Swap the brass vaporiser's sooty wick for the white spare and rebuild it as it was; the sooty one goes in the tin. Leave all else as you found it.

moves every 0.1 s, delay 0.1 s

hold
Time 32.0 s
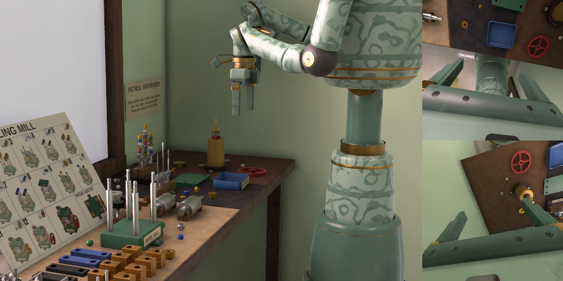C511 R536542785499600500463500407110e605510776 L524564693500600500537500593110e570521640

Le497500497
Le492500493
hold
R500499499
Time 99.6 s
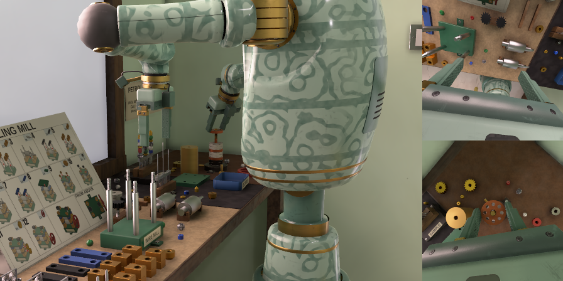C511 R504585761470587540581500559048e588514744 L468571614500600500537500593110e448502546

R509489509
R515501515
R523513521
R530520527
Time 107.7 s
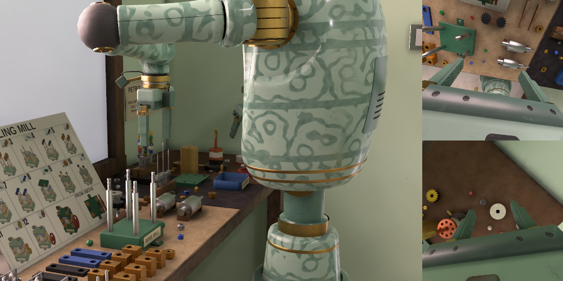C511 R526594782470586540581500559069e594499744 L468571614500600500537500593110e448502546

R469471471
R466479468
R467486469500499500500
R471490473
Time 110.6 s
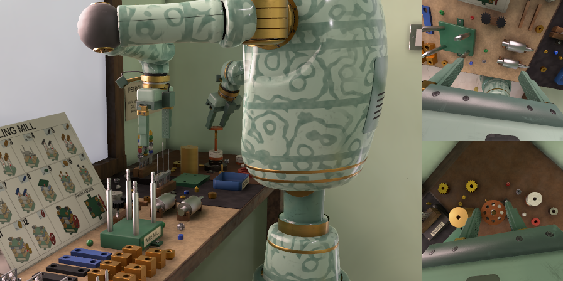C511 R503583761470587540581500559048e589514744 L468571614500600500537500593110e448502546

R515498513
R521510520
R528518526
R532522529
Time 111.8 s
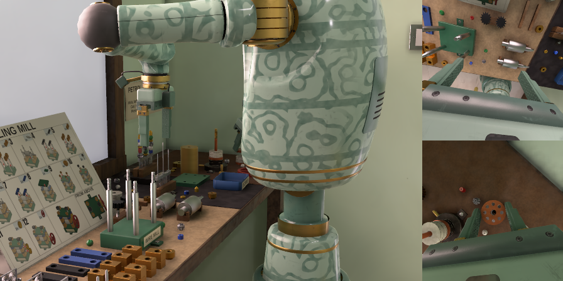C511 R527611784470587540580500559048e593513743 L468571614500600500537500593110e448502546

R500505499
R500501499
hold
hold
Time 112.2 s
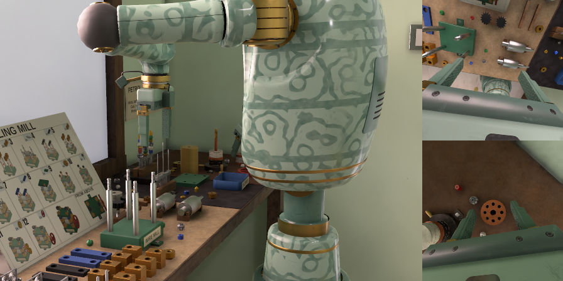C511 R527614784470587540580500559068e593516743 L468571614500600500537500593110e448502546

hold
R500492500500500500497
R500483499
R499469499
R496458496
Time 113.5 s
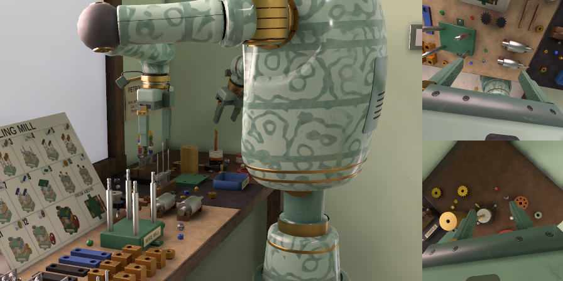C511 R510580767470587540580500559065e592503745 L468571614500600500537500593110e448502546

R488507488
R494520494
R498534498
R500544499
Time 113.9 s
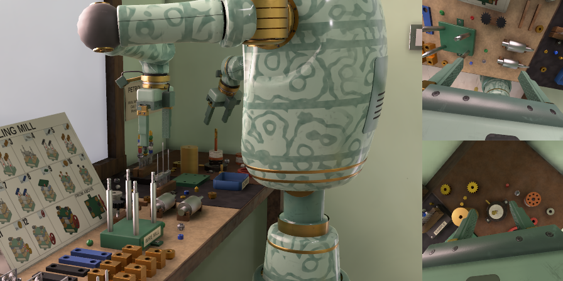C511 R503583761470587540580500559065e589514744 L468571614500600500537500593110e448502546

R501547500
R502544499
R501532499
R501520500
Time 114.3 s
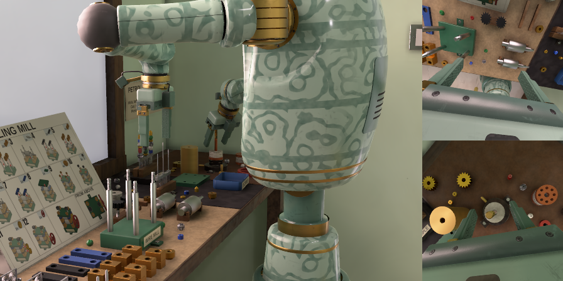C511 R503602761470587540580500560065e586526741 L468571614500600500537500593110e448502546

R501509500
hold
hold
R500499500500501500475
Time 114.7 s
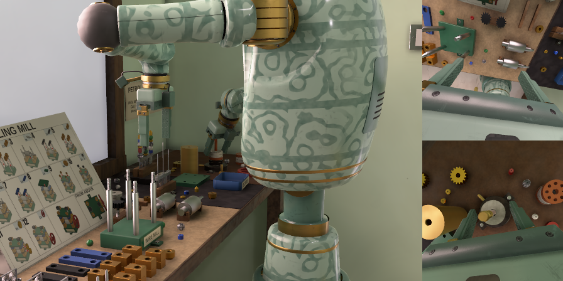C511 R503608761470587540580500560065e586530739 L468571614500600500537500593110e448502546

hold
hold
hold
hold
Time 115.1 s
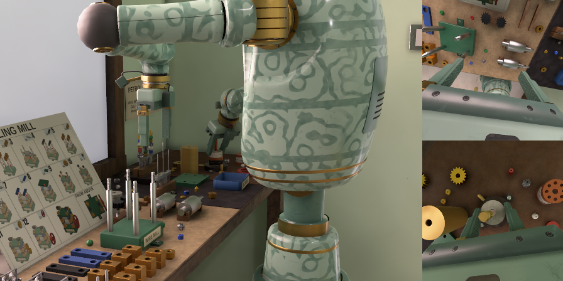C511 R503608761471587540581500559045e585530739 L468571614500600500537500593110e448502546

hold
R500492500
R500482500
R500468500
R500458500
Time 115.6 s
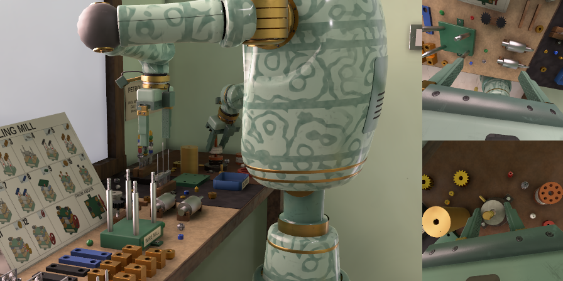C511 R503602761471587540581500559045e586528740 L468571614500600500537500593110e448502546

R500453500
R500454500
R501462501
R504473503
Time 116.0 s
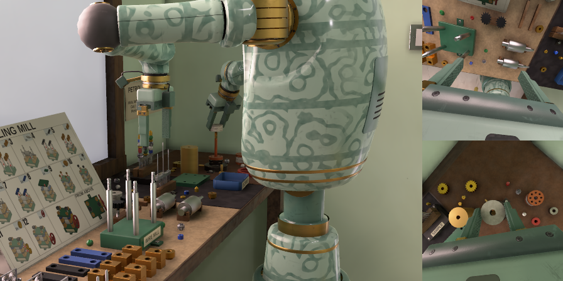C511 R503583761470587540581500559045e588515744 L468571614500600500537500593110e448502546

R509489509500499500500
R515503515
R524515522
R530523528
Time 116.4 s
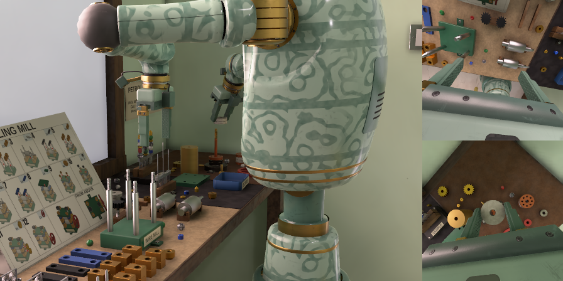C511 R508580766470587540580500560045e591506745 L468571614500600500537500593110e448502546

R533526530
R533528530
R529534526
R523539520
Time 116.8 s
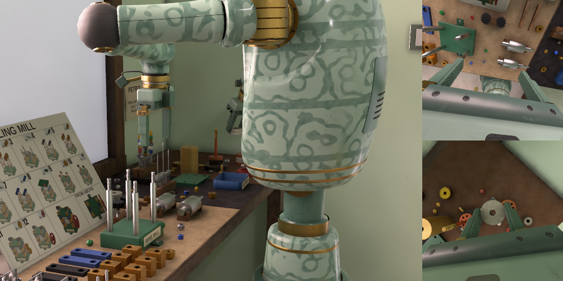C511 R522593779470587540580500560045e594500745 L468571614500600500537500593110e448502546

R514538512
R506533505
R502523501
R500512499501500500521
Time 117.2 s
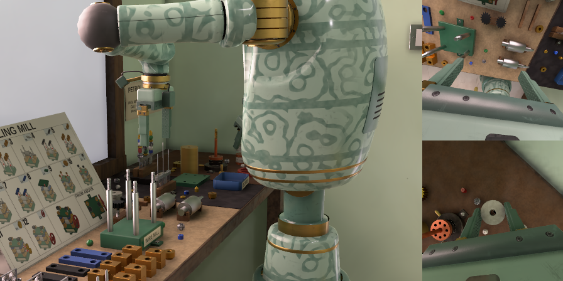C511 R527608784470587540580500560045e593510744 L468571614500600500537500593110e448502546

R500505499
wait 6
R500499500
hold
hold
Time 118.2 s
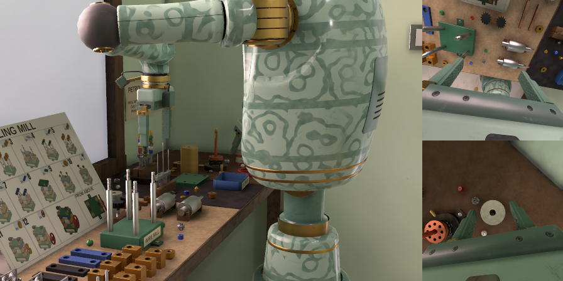C511 R527610784470586540580500560066e593513743 L468571614500600500537500593110e448502546

R500491500
R500482499500500500503
R498469498
R495459495
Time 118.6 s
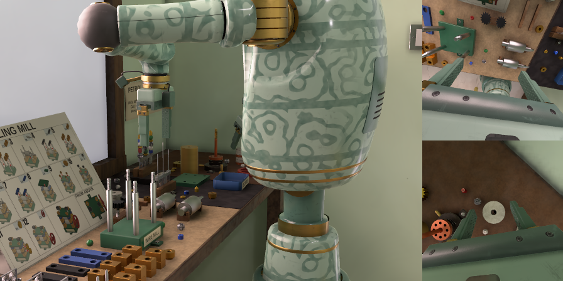C511 R527605783470586541580500560069e594510744 L468571614500600500537500593110e448502546

R488456488
R479460481
R472468474
R468475470
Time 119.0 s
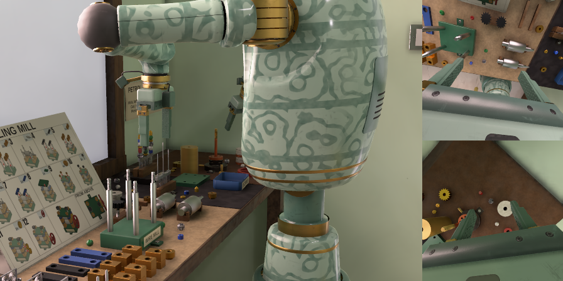C511 R521587777470586541580499560069e594497745 L468571614500600500537500593110e448502546

R467480469499501500500
R469482470
R475489477
R483499485
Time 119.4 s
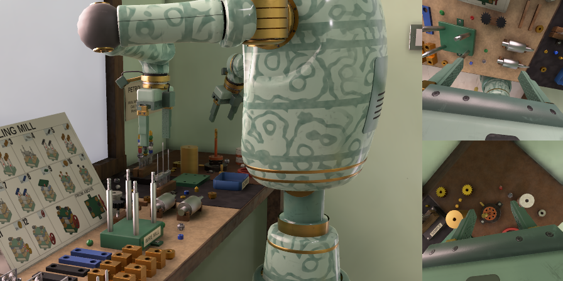C511 R507579764471587540581500559069e592505745 L468571614500600500537500593110e448502546

R491514491
R497527496
R500539499
R501547499
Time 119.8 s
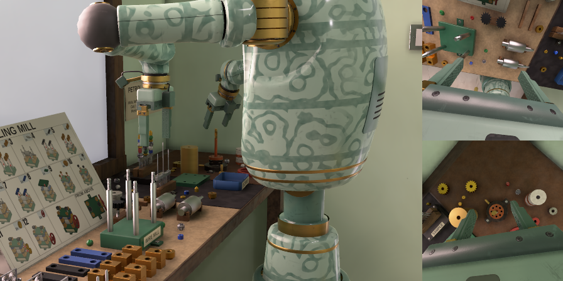C511 R503587761471587540581500559069e589516744 L468571614500600500537500593110e448502546

R501548499
R501544500
R501533500
R501520500
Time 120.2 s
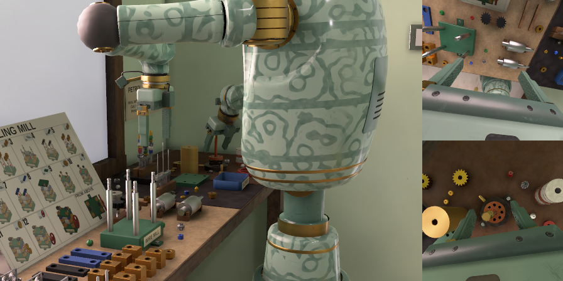C511 R503607761471587540581500559069e586529740 L468571614500600500537500593110e448502546

R501509499
hold
R500500500
R500500500500500500472
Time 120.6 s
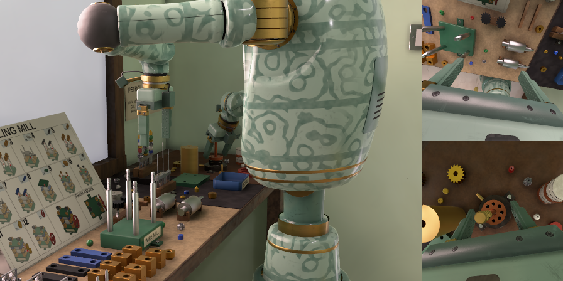C511 R503610761471587540581500559069e585532738 L468571614500600500537500593110e448502546

hold
hold
hold
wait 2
R500491500500500500504
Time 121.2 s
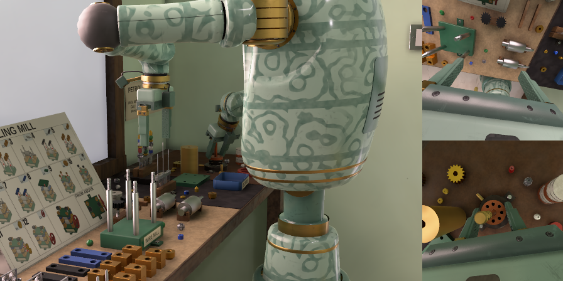C511 R503610761471587540581500559048e585532738 L468571614500600500537500593110e448502546

R500481500
R500468501
R500458500
R500453500
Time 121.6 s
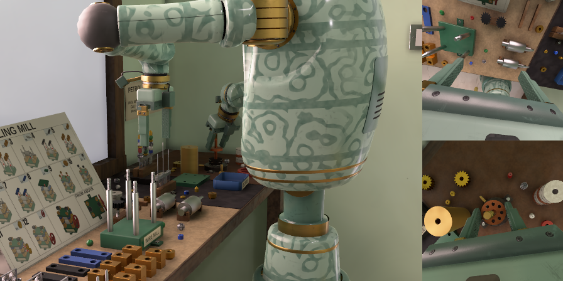C511 R503601761471587540581500559048e586527740 L468571614500600500537500593110e448502546

R500453500
R501458501
R502466502
R507482507
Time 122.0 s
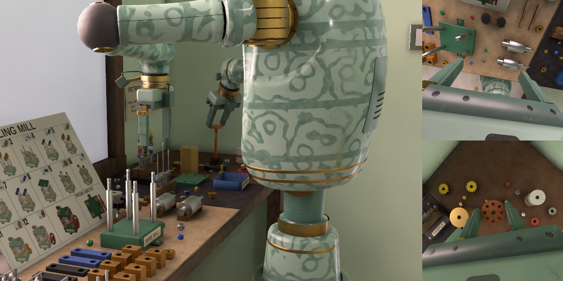C511 R504582761471587540581500559048e589515744 L468571614500600500537500593110e448502546

R513496513
R522509521
R529518527
R533522530
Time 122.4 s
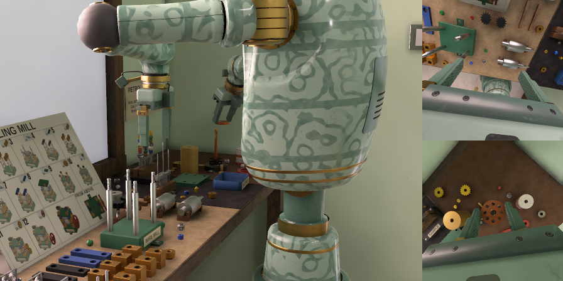C511 R511582768471587540581500559048e592505745 L468571614500600500537500593110e448502546

R534523531
R531528528
R525532522
R516534513
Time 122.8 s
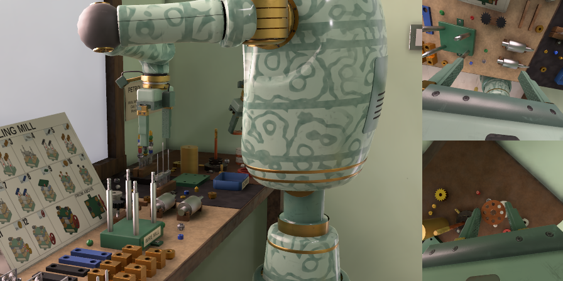C511 R524594781471587540581500559048e594499745 L468571614500600500537500593110e448502546

R508531506501500501500
R503522501
R500512499500500500520
hold
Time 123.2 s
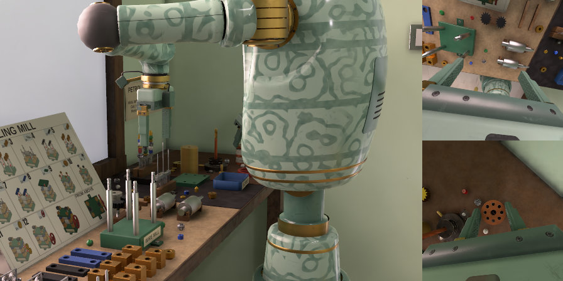C511 R527606784470586540581500559048e594508744 L468571614500600500537500593110e448502546

hold
hold
R500500500
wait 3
R500492500500500500497
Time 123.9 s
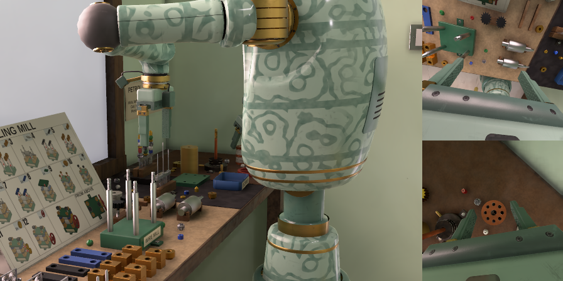C511 R527606784470587540581500559068e594510744 L468571614500600500537500593110e448502546

R500482499
R497469496
R492460492
R484460485
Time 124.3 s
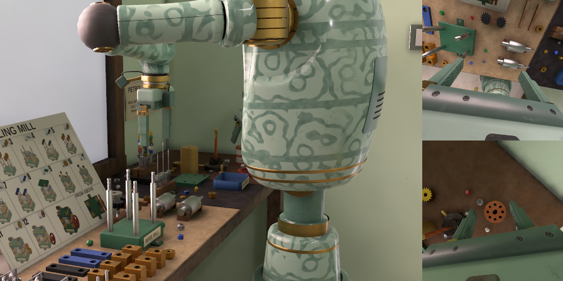C511 R527599783470586540581500559065e594503744 L468571614500600500537500593110e448502546

R476466477
R469473471
R466479468
R468482469
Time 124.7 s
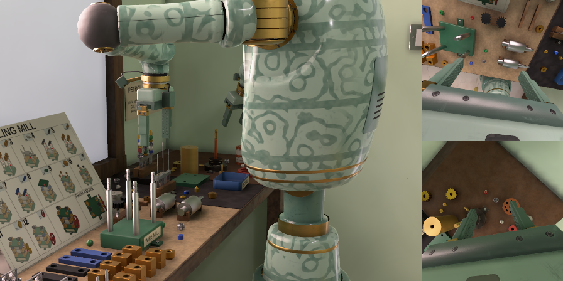C511 R517584774470587540581500559065e594497745 L468571614500600500537500593110e448502546

R472486473
R479496480
R487508488
R494523494
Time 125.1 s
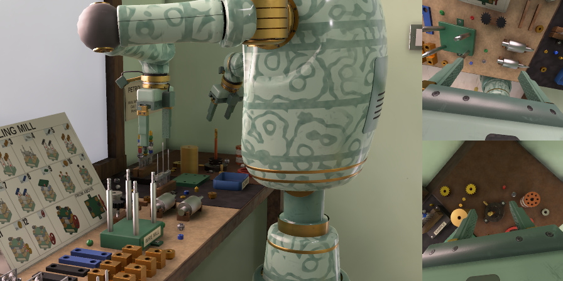C511 R505579762470587540581500559065e590510745 L468571614500600500537500593110e448502546

R499536498
R501545500
R501550500
R501549499
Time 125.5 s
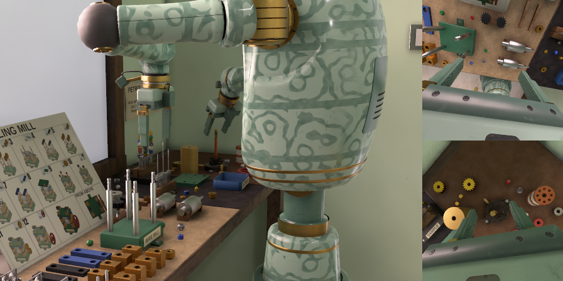C511 R503593761470587540581500559065e588521742 L468571614500600500537500593110e448502546

R501545499
R502534499
R501521500
R501509500
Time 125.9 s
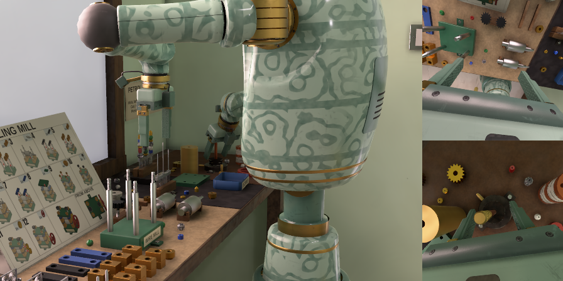C511 R503612761470587540581500559065e585533738 L468571614500600500537500593110e448502546

hold
hold
R500500500500500500475
hold
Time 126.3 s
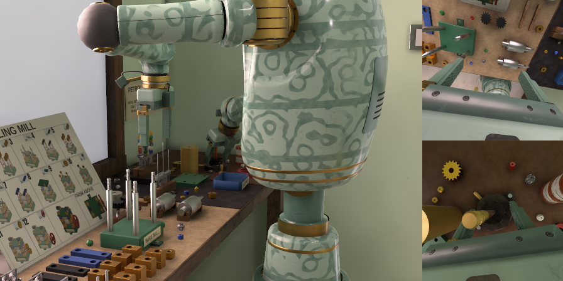C511 R503614761470587540581500559065e585535737 L468571614500600500537500593110e448502546

hold
hold
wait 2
R500491500
R500482500
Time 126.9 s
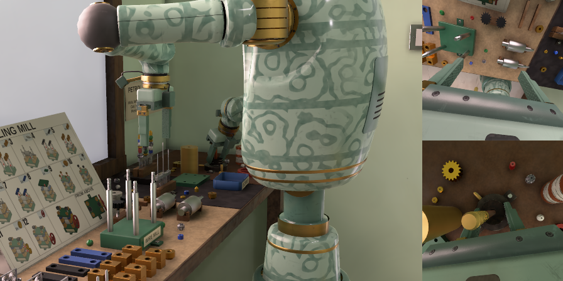C511 R503615761470587540581500559045e585535737 L468571614500600500537500593110e448502546

R500469500
R500459499
R500453500
R500452500
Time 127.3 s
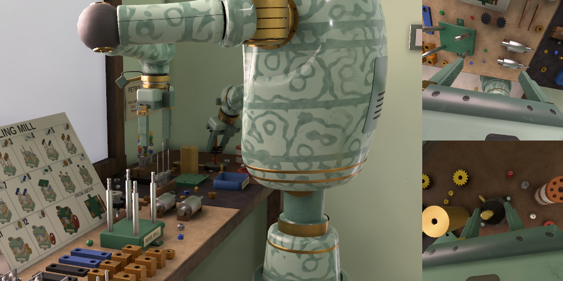C511 R503602761470586540581500559045e587527740 L468571614500600500537500593110e448502546

R500453500
R500456499
R501467496500499500500
R502479491500498500500
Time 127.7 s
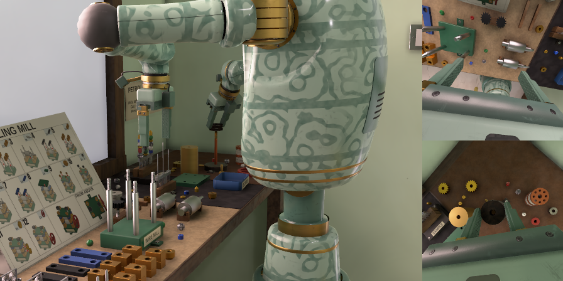C511 R504582761470587540581500559045e589514744 L468571614500600500537500593110e448502546

R504493480500496500500
R506505469500494500500
R509513460500492500500
R510515453500491500500
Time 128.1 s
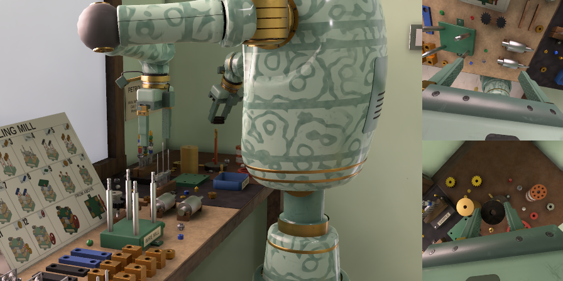C511 R505579752468586539577500564045e591509745 L468571614500600500537500593110e448502546

R511516450500491500500
R511516450499491500500
R511516450499490500500
R511517450500490500500
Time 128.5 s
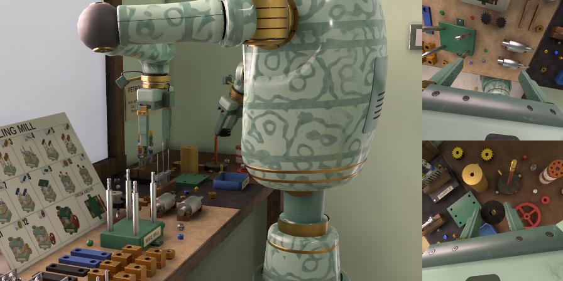C511 R510585731463586534568500574045e592514743 L468571614500600500537500593110e448502546

R511518452500491500500e504535487
R510521455500492500500
R508528465500493500500
R506532476499495500500
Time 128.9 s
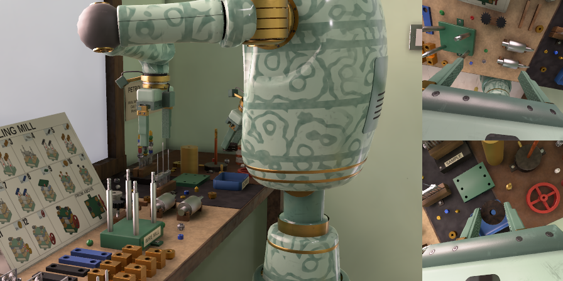C511 R514594711459586529557500582045e593529738 L468571614500600500537500593110e448502546

R503528487
R502520495
R501510499
hold
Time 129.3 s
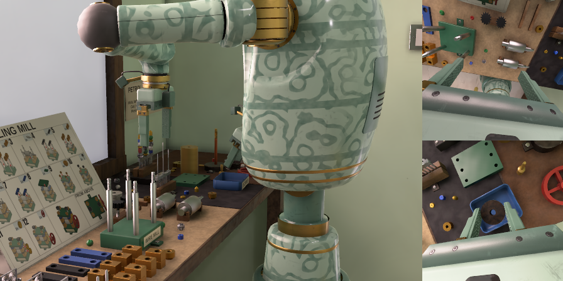C511 R516606704457587526553501585045e594538733 L468571614500600500537500593110e448502546

hold
hold
R498505503501500500500
R497513506
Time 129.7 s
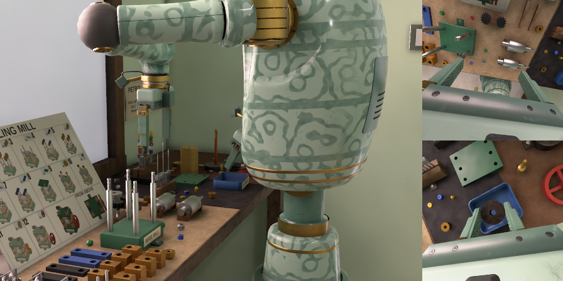C511 R516607704457587526553500585045e594538733 L468571614500600500537500593110e448502546

R498521505
R499524502
R500519500
R501511500500500500510
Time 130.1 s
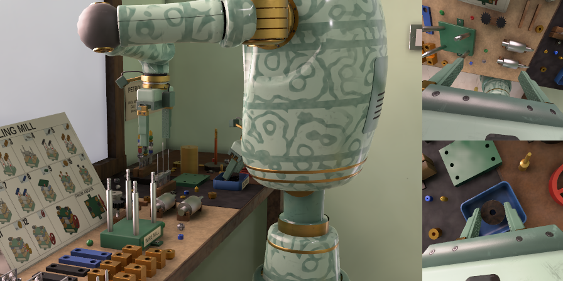C511 R515616706457586527553500585045e593541731 L468571614500600500537500593110e448502546

R501505499500500500508
hold
hold
hold
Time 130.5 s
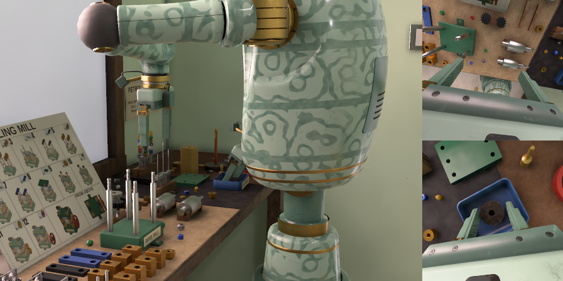C511 R515618706457586527553500585053e593543729 L468571614500600500537500593110e448502546

hold
R500492500
R500482500500500500513
R499471500
R497463500
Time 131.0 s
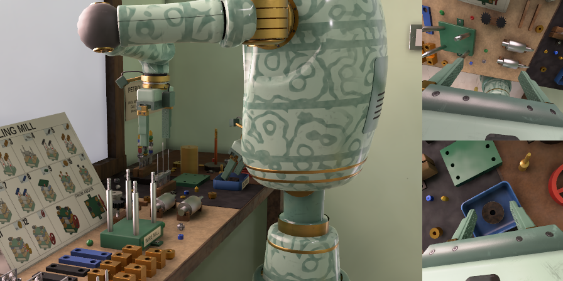C511 R515613706457586527553500585066e593541731 L468571614500600500537500593110e448502546

R488465497500499500500
R478472493500498500500
R466475490500498500500
R458475488500498500500
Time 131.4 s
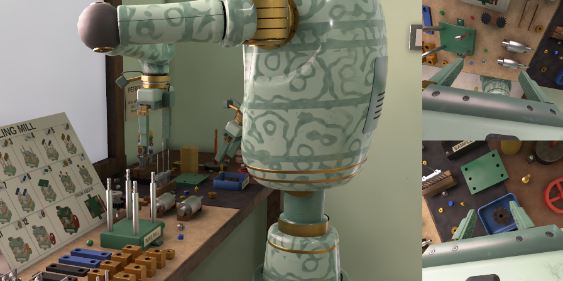C511 R508599704457586526551500586066e590539733 L469571614500600500537500593110e448502546

R455474486500498500500
R455474486500497500500
R455474486500497500500
R455475486500497500500
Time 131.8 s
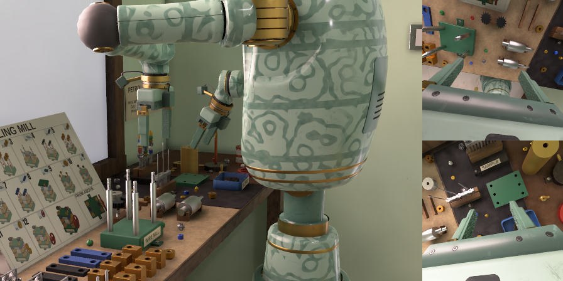C511 R489587698456587524548499588066e573550728 L468571614500600500537500593110e448502546

R455476485499497500500
R454479484499497501500
R453486482500497501500
R453495479500497500500
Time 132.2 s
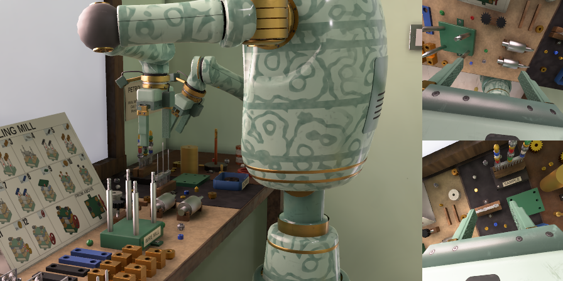C511 R468578691455587522544500590066e551554720 L468571614500600500537500593110e448502546

R455506477500496500500
R457516475500496501500
R462525475500496501500
R466531475500496501500
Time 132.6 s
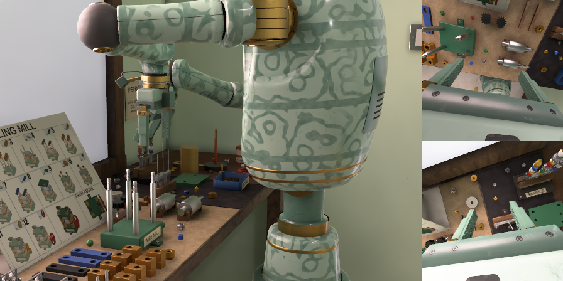C511 R449582681455587520539500592066e534554710 L468571614500600500537500593110e448502546

R469535476500496501500
R471537476500496501500
R474537478499496501500
R479535482499497501500
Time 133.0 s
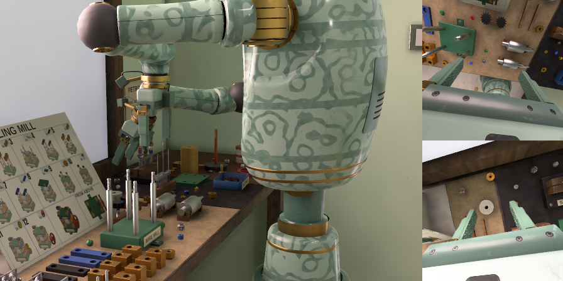C511 R435597670454587517534499594066e524553699 L468571614500600500537500593110e448502546

R488529490500498501500
R496521496
R500512499
hold
